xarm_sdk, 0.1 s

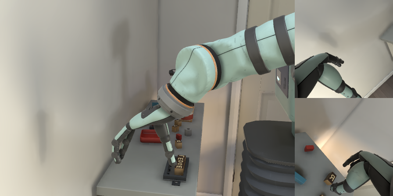R 427 -636 60, 1 0 -100, 9 -100 0, 34, tips 13 7 105, 12 72 105, 6 36 62. L 401 448 233, 0 0 -100, -100 0 0, 81, tips 13 10 103, 18 -89 104, 3 -90 105. Base. Camera 290 988 513, 19 -94 -28, -98 -20 0
right.set_servo_cartesian([426.9, -636.1, 60.0, -179.9, -0.3, 5.2])
right.set_gripper_position(363)
right.move_thumb(12.6, 6.9, 104.6)
right.move_index(12.5, 71.6, 105.1)
right.move_middle(5.7, 36.2, 62.0)
left.set_servo_cartesian([401.3, 448.1, 233.3, 179.9, 0.0, -89.9])
left.set_gripper_position(850)
left.move_thumb(12.7, 10.3, 103.3)
left.move_index(17.8, -89.0, 104.3)
left.move_middle(3.4, -89.5, 105.2)
base.move(0.0, 0.0, 0.0)

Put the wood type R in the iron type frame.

right.set_servo_cartesian([426.3, -636.2, 56.1, -180.0, -0.2, 4.7])
right.move_thumb(12.6, 6.4, 104.5)
right.move_index(13.0, 71.0, 105.1)
right.move_middle(5.7, 36.2, 62.1)
left.set_servo_cartesian([400.9, 448.5, 233.3, 179.9, 0.0, -89.9])
base.move(0.0, 0.1, 0.0)
